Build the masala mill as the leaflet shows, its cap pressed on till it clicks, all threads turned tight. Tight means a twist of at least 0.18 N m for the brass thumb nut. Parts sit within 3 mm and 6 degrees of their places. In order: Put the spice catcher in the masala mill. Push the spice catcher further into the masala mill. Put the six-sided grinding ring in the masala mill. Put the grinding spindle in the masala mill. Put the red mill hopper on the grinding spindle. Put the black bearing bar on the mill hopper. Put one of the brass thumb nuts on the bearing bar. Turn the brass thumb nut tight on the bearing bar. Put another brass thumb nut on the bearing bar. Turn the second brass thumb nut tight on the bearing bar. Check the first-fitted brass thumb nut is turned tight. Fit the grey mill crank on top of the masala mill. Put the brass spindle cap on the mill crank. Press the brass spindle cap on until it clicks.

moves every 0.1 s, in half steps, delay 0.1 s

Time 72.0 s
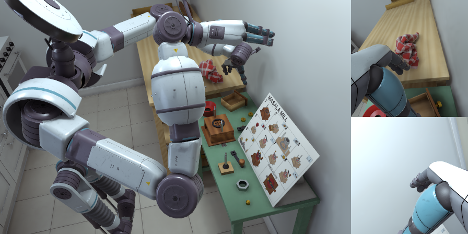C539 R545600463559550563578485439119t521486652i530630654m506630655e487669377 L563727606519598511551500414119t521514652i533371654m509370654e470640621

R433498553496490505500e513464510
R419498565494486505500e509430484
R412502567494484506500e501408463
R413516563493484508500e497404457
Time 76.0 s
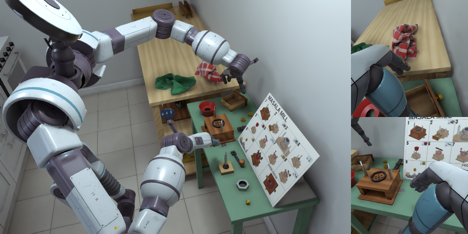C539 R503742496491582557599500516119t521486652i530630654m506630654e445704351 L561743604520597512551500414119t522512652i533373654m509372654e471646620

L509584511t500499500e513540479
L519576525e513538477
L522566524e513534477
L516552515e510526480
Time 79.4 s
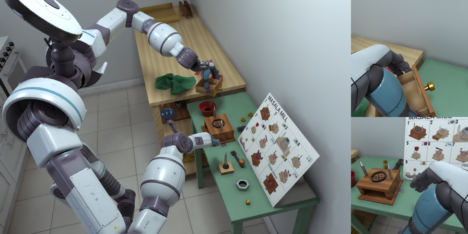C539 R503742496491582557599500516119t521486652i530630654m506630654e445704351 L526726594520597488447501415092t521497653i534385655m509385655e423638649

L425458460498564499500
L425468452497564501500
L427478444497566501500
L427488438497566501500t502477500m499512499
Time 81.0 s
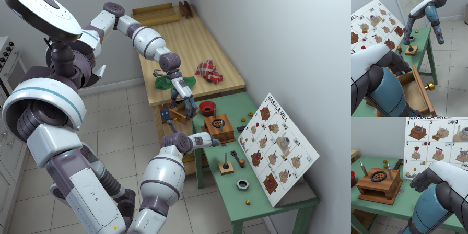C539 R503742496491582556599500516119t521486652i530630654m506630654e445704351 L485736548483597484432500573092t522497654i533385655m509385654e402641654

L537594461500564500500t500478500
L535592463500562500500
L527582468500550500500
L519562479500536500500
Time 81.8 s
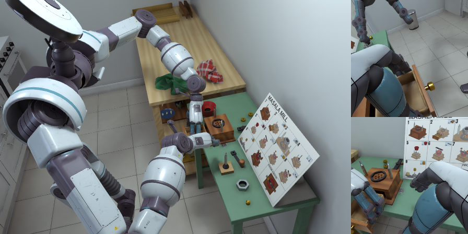C539 R503742496491582557599500516119t521486652i530630654m506630654e445704351 L494761538477597495481501598092t522497654i533385655m509385654e443651640

L499502504501498498500
L498504508
hold
L501500503
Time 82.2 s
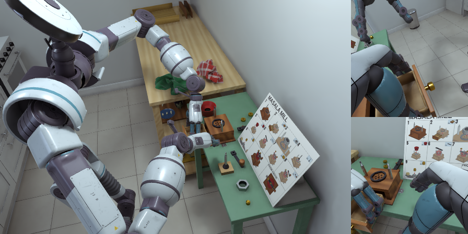C539 R503742496491582557599500516119t521486652i530630654m506630654e445704351 L494762539478597495480501598092t522497654i533385655m509385654e442651640

L510500501
L518500503
L524498503
L528498505
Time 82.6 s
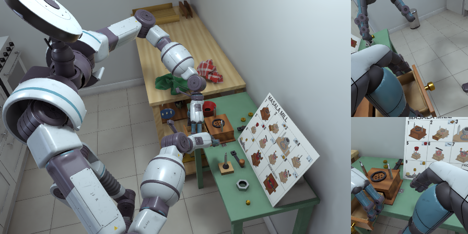C539 R503742496491582557599500516119t521486652i530630654m506630654e445704351 L496762540478597495480501598092t522497654i533385655m509385654e443651640

L534500506t499477500
L539502508
L541500509e523498488
L536500507e521496488
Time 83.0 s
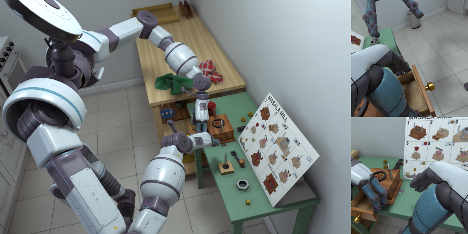C539 R503742496491582557599500516119t521486652i530630654m506630654e445704351 L503762541478597495480501598092t522497654i533385655m509385654e446652638

L522500505503500499500e513498492
hold
L500500500
hold
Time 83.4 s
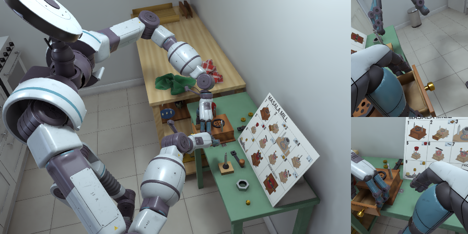C539 R503742496491582557599500516119t521486652i530630654m506630654e445704351 L507762542478597496480500598092t522497653i533385655m509385654e448652637

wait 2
Lt500488501i500506501m500506500
Lt501500500i500501500m500501500
Lt500501500i500499500m500499500
hold
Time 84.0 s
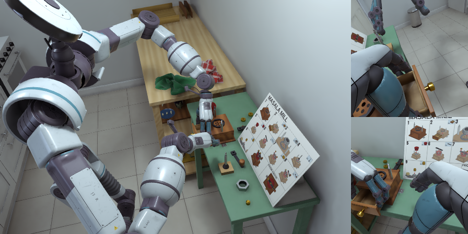C539 R503742496491582557599500516119t521486652i530630654m506630654e445704351 L507762542478597496480500598094t522499653i533385655m509385655e448652637

Li500499500m500499500
Lt500501500i500499500m500499500
Lt500505500i500495500m500495500
Lt500510500i500492500m500492500
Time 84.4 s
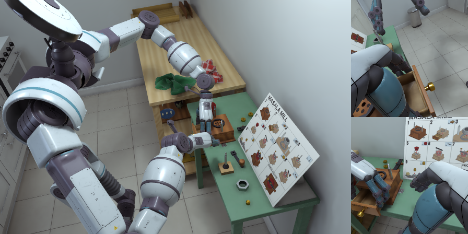C539 R503742496491582557599500516119t521486652i530630654m506630654e445704351 L507762542478597496480500598097t522500653i533383655m509383654e448652637

Lt500510499m500490500
Lm500494500
Li500497500
hold
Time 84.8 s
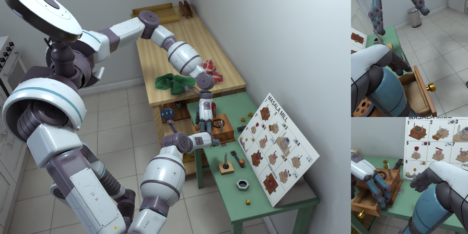C539 R503742496491582557599500516119t521486652i530630654m506630654e445704351 L507762542478597496480500598117t521511653i534375655m509373655e448652637

hold
hold
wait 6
L500486500
L499464502
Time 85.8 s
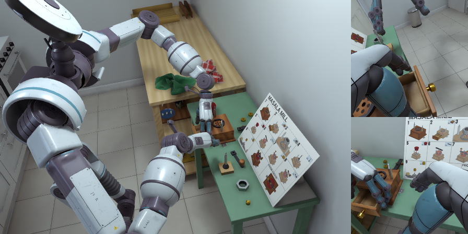C539 R503742496491582557599500516119t521486652i530630654m506630654e445704351 L507762542478597496480500598119t521512652i534373654m509373655e448652637

L484450505500500494500
L454454513502500486500
L424470522505500478500
L408486528505500472500e392476550
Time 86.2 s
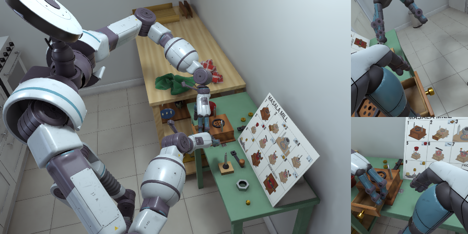C539 R504742496491582557599500516119t521486652i530630654m506630654e445704351 L504754543483598496480500598119t521512652i534373654m509373655e442648641

L413508536502500473500e395484543
L438530545501500484500
L476542549500500492500
L512538542
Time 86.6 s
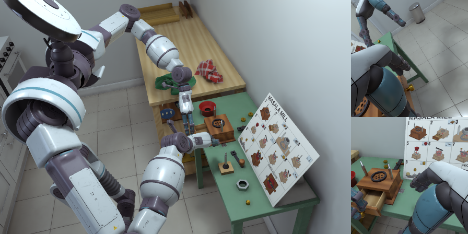C539 R503741496491582557599500516119t521486652i530630654m506630654e445704351 L488754550500600499480501598119t521512652i534373654m509373655e421645649

L539522529
L553510519
L559502512
L560500510
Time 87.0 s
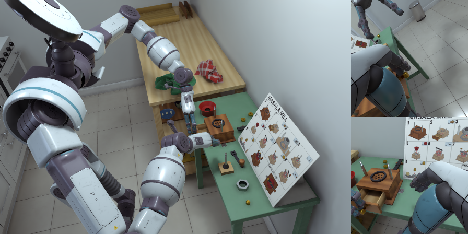C539 R503742496491582557599500516119t521486652i530630654m506630654e445704351 L494760557501600499480502598119t521512652i534373654m509373655e422647649

L551500510
L539500508e528498490
L524500505
L512498502
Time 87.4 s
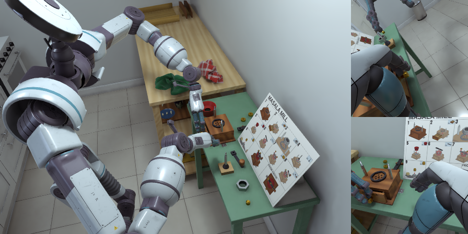C539 R503742496491582557599500516119t521486652i530630654m506630654e445704351 L504760559500600499480501598119t521512652i534373654m509373655e429647647

hold
Lm500499500
hold
L494494498
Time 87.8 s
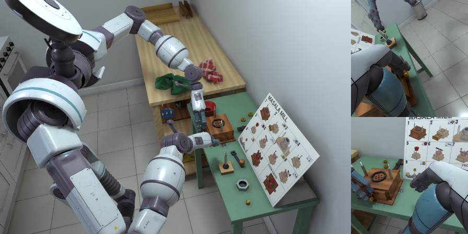C539 R503742496491582557599500516119t521486652i530630654m506630654e445704351 L505759559501600499480501598119t521512652i534373654m509373655e430647646

L484482497m499499500
L476474497m499500500
L475472499
L480480498
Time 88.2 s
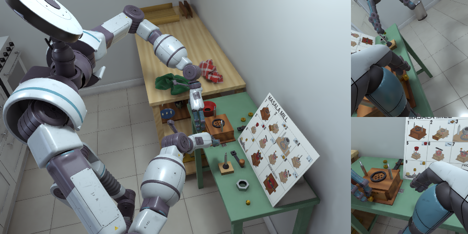C539 R504742496491582557599500516119t521486652i530630654m506630654e445704351 L503757558501600499480501598119t521512652i534373654m509372655e427646648

L492490500
L498498499
hold
hold
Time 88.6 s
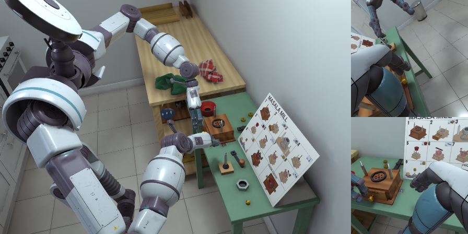C539 R503742496491582557599500516119t521486652i530630654m506630654e445704351 L500754558501600499480501598119t521512652i534373654m509372655e424645649

Li499500500m500502500
Li496499500m499518499
Lt500501500i492498499m498553482
Lt500502500i492498499m499566453
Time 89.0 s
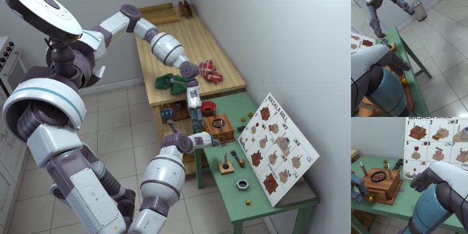C539 R503742496491582557599500516119t521486652i530630654m506630654e445704351 L500754558501600499480501598116t521512652i532372654m508378655e424645649

Li492498499m501547445
Lm502519460
hold
hold
